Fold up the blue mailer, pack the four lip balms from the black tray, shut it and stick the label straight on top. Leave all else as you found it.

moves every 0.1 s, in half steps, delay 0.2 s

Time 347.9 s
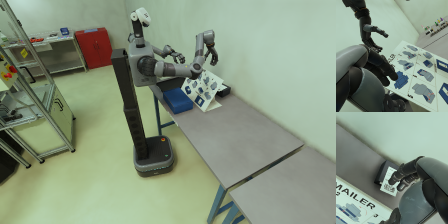C540 R576630569469594486586534537070t516504624i528590625m506590625r484590621e535612489 L519651618540582458443557559035t517479623i526427625m506427625r485427621e407596648

hold
hold
hold
hold
R496536499498498507500t500501500i500497500m500497500r500498500
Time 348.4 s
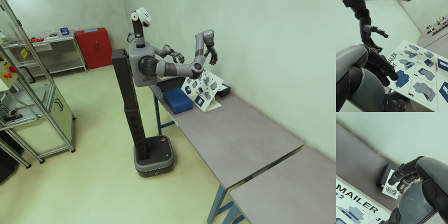C540 R576630570469594486586534538070t516504624i527590625m506590625r484590621e536612490 L519651618540582459443557559035t517479623i526427625m506427625r485427621e406596648

R493570496495496512500t500506500i499492500m500492500r501493500
R490572494494498510500t500510500i499488500m500488500r501489500
R488558493496500507500t500510500i499488500m500488500r501489500
R485548492t500509500i499490500m500493500r501490499
R483538492t500509500i500495500m500495500r500494499
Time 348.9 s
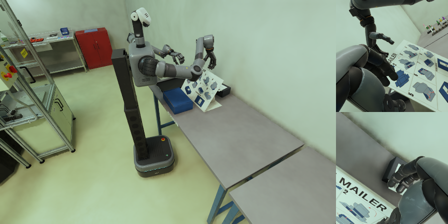C540 R574641569463591483583541539057t516509624i527582625m506583625r484583621e535617490 L519651618540582459443557559035t517479623i526427625m506427625r485427621e406596648

R490520494t500500499i500499500m500499500r500496500
R498506499t501506499i500495499m500495499
Rt500502500i500499500m500498500
Rt500504500i500495500m500495500r500495500
Rt500504500m500496500r500495500
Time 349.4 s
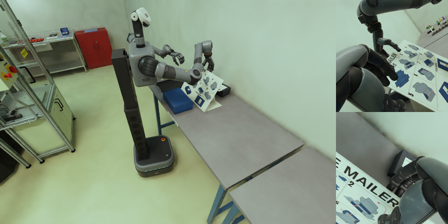C540 R571649568462591482582542538039t517518623i526573625m506574625r485573621e534622487 L519651618540582459443557559035t517479623i526427625m506427625r485427621e406596648

Rt500504500i500495500m500495500r500495500
Rt500504500i500495500m500495500r500495500
Rt500504500i500495500m500495500r500495500
Rt500504500i500495500m500495500r500494500
Rt500504500i500495500m500495500r500494500
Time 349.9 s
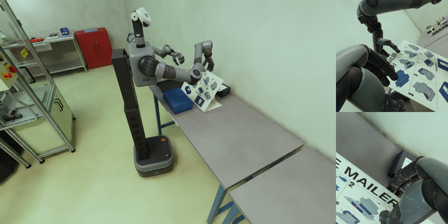C540 R571649568462591482582542538026t517524623i525566625m506567625r486567621e534622487 L519651619540582459443557559035t517479623i526427625m506427625r485427621e406596648

Rt500504500i500495500m500495500r501494500
Rt500504500i500495500m500495500r501494500
Rt500505500i500495500m500495500r501494500
Rt500505500i500495500m500495500r501494500
Rt500505500i499495500m500495500r500499499
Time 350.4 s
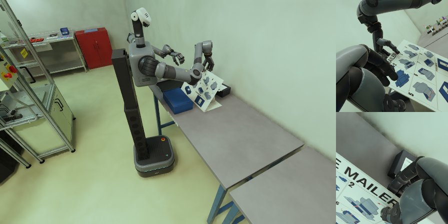C540 R571649568462591482582542538013t517530624i525559625m506559625r486558621e534622487 L519651619540582459443557559035t517479623i526427625m506427625r485427621e406596648

Rt500505500i500495500m500495500r500500499
Rt500505500
Rt500502500m500499500
Rt501507497i500495497m500498498r500499500
Rt501514495i499491496m500495497
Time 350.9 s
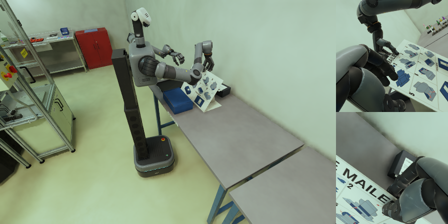C540 R571649568462591482582542538001t517536624i524553625m506553625r487555621e534622487 L519651619540582459443557559035t517479623i526427625m506427625r485427621e406596648

Rt502518493i499489495m500494497r500498499
Rr500498499
hold
R499498498i499489496m500494497
R499496496
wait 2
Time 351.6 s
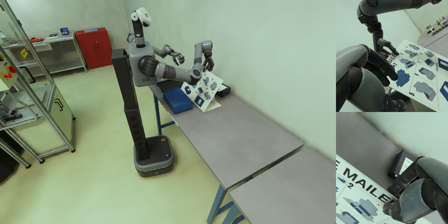C540 R571649568462591482582542538000t517538623i524552625m506553625r487554620e534622487 L519651619540582459443557559035t517479623i526427625m506427625r485427621e406596648

hold
R504498491
R509498479
R515498467
R521500457
R522500452
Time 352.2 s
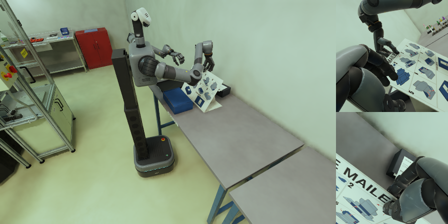C540 R572649566462591482582542538000t517538623i524552625m506552625r487553620e534622485 L519651619540582459443557559035t517479623i526427625m506427625r485427621e406596648

R524498452
R522498452500498500500
R521498457
R513498471
hold
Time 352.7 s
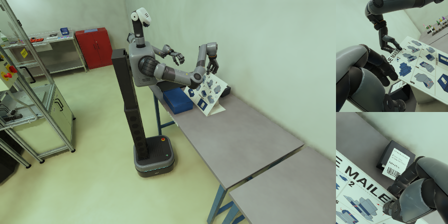C540 R578649553462591482582542539000t517538623i524552625m506552624r487553620e534624476 L519651619540582459443557559035t517479623i526427625m506427625r485427621e406596648

hold
hold
hold
hold
hold
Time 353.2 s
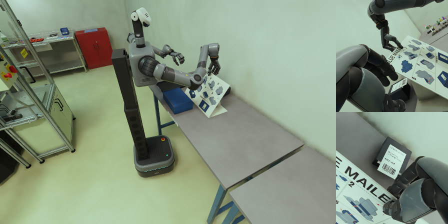C540 R579649550462591482582542539000t517538623i524552625m506552624r487553620e534624474 L519651619540582459443557559035t517479623i526427625m506427625r485427621e406596648

hold
R508500483
R517500464
R525498447e500494463
R530498435
R532500431
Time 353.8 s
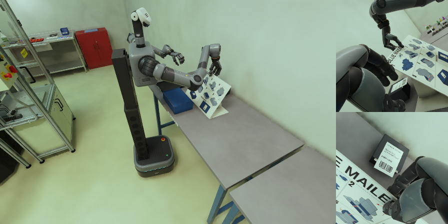C540 R582649545462591482582542539000t517538623i524552625m506552624r487553620e534624472 L519651619540582459443557559035t517479623i526427625m506427625r485427621e406596648

R533500432
R531498433
R531498433
R531498433
R533498432
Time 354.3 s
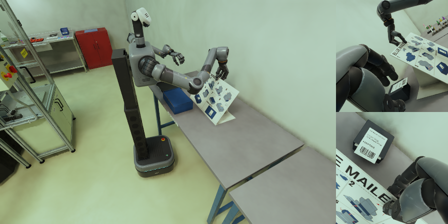C540 R590649526462591482582542539000t517538623i524552625m506552624r487553620e532623460 L519651619540582459443557559035t517479623i526427625m506427625r485427621e406596648

R532500431
R533498432
R531498435
R531498433
R531498433
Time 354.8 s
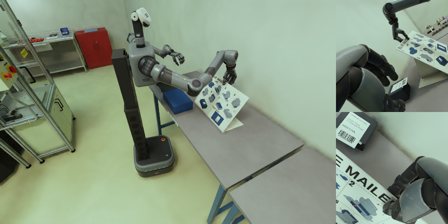C540 R600649507462591482582542539000t517538623i524552625m506552624r487553620e531621452 L519651618540582459443557559035t517479623i526427625m506427625r485427621e406596648

R530498435
R526498445
R519498457
R510498478
hold
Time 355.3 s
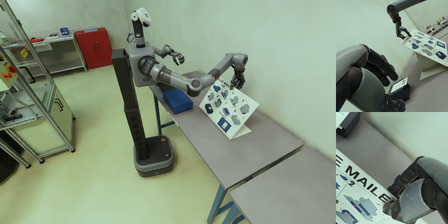C540 R607649490462591482582542539000t517538623i524552625m506552624r487553620e530618448 L519651618540582459443557559035t517479623i526427625m506427625r485427621e406596648

hold
hold
L535506476504492505500m500501500r500501500
L570512453507486509500t500499501i500501500m500502500
L573512450507486509500t500497500i500503500m500502499
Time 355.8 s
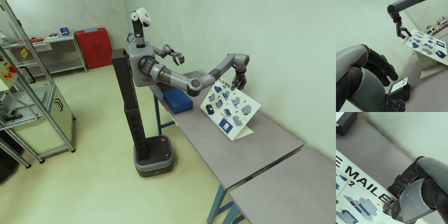C540 R608649489462591482582542539000t517538623i524552625m506552624r487553620e530618447 L520651618540582459442557558035t517479623i526427625m506427625r485427621e406596648

L561510460507488509500t500499500i500501500
L552508464508488506500i500501500m500501500r500501500e556482513
L545508468507488504500
L542508471505490505500
L544506473504490505500
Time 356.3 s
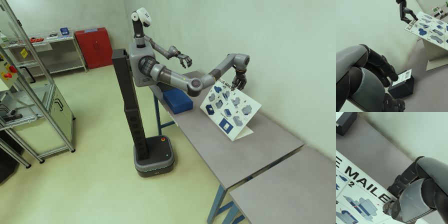C540 R608649489462591482582542539000t517538623i524552625m506552624r487553620e530618447 L537655606537588469431548554032t517477623i526429625m506429624r485429621e423592654

R500500500 L546508472504490505500t500499500r500501500
L546508470506490507500t500497500i500502500m500501500
L546506470506490507500t500499500i500501500
L543506469505492505500
L543506467503490503500
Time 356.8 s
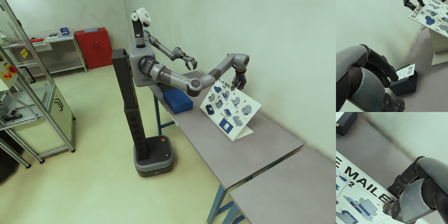C540 R608649489462591482582542539000t517538623i524552625m506552624r487553620e530618447 L549657599534591476424542550029t517476623i526430625m506430625r485430621e437594656

L544512458502482499500m500499500e556524499
Re501494498 L545518448502474493500e557550496
L544522442501470487500e554570491
Rt503516494i499488495m500496498 L541522440498468486500e553584483
L539522439498468484500
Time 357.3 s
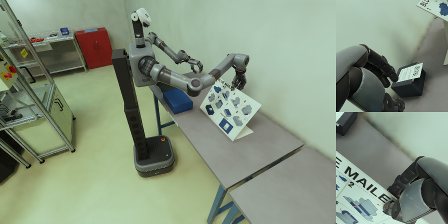C540 R608649489462591482582542539000t517538623i524552625m506552624r487553620e530618447 L562661587538591485417541537030t517476623i526430625m506430625r485430621e453599656

L539522439499468484500
L539524439500466485500
L539524441498466486500
L539524439498468484500e560582427
L539524439499468484500e559572417
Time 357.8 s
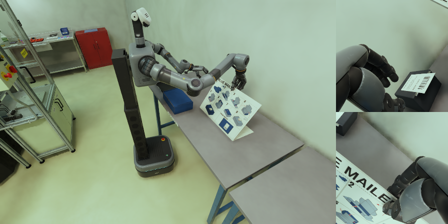C540 R608649489462591482582542539000t517538623i524552625m506552625r487553620e530617447 L573667571553585497416553510030t517476623i526430625m506429625r485430621e470623646

L539524439500466485500e557566407
L536522444498468486500e548554405
L521512465500482492500
L506504490499494498500
L499500502
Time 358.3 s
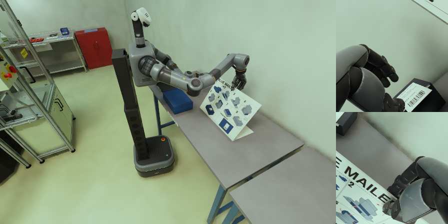C540 R608649488462591482582542539000t517538623i524552625m506552625r487553620e530617447 L584673555563577513425564485030t517476623i526430625m506429625r485430621e485642623

hold
hold
hold
L499500498
hold
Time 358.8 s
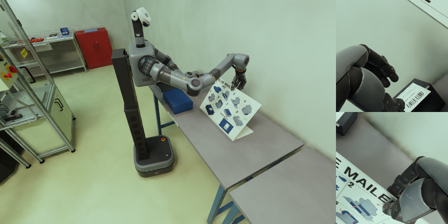C540 R608649489462591482582542539000t517538623i524552625m506552625r487553620e530617447 L584673555563577513425564484030t517476623i526430625m506429625r485430621e486643620

L498498499
hold
hold
L500500500
Le512486505
Le529462513
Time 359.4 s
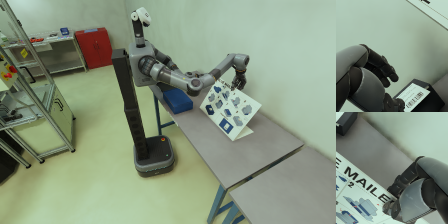C540 R608649489462591482582542539000t517538623i524552625m506552625r487553620e530617447 L584673555563577513425564484030t517476623i526430625m506429625r485430621e486644620

Le539444514
Le543436511
Le541434505
L500498500500500500500e539434499
Le540434493
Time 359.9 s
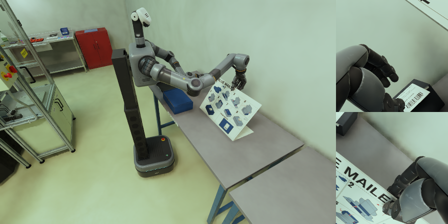C540 R608649489462591482582542539000t517538623i524552625m506552625r487553620e530617447 L584673555563577513425564484030t517476623i526430625m506429625r485430621e494633623

L498500501e537434490
L499500502e528448488
Le513474494
hold
hold
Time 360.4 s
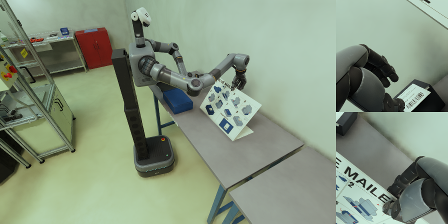C540 R608649489462591482582542539000t517538623i524552625m506552625r487553620e530617447 L584673555563576513425565484030t517476623i526430625m506429625r485430621e503616621

Rt502516494r500498499
hold
L513524501502500493500
L533562505503500482500e506546463
L543582506506500476500e508558446
L541576507506500471500m500501500e502560441
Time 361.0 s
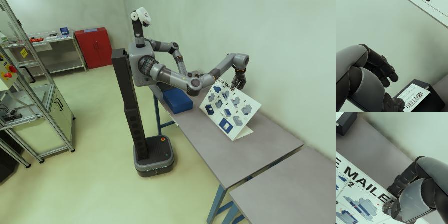C540 R608649489462591482582542539000t517538623i524552625m506552625r487552620e530617447 L585675555565575514426566484030t517476623i526430625m506429625r485430621e504617620

L535552505505502474500
L530528504503502480500i500501500r500501500
L527512507502500487500t500498500i500502500m500501500
L527506507502500491500t500494499i500504499m500502499
L520504505503500495500t500499500i500499500m500501500
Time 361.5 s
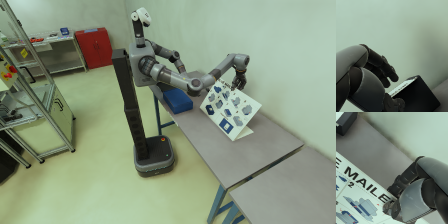C540 R608649489462591482582542539000t517538623i524552625m506552625r487552620e530617447 L597691557580558516443581488030t517476623i526431625m506430625r485430621e504631606

Li500499500
hold
Lr500501500
L500498500t500496500i500504500m500505500r500505500
hold
